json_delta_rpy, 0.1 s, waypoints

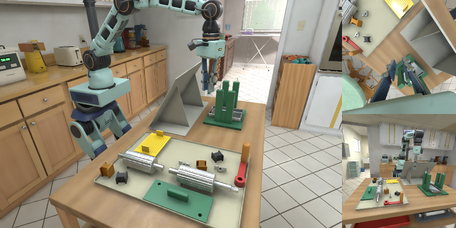R 639 -28 224, 0 1 -100, -88 48 0, 23. Base. Camera 824 -807 487, -38 81 -44, 91 41 -3

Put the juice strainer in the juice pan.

{"arm": {"position": {"x": -32.6, "y": -105.7, "z": -21.8}, "rotation": {"roll": -0.3, "pitch": 0.4, "yaw": -24.1}}, "base": {"forward": -0.2, "left": -0.4, "turn_left": 0.0}}
